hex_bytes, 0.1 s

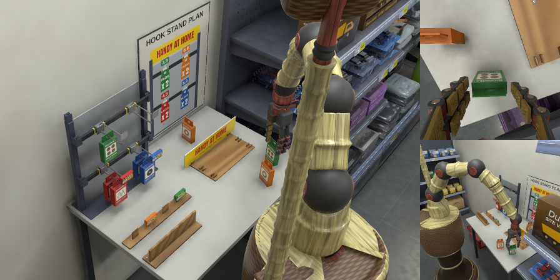R 325 1355 1537, 0 100 -1, -52 1 86, 70. Camera 1447, 4 66 75, 100 -6 0

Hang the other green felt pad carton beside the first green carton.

8027FE8348008008007AA
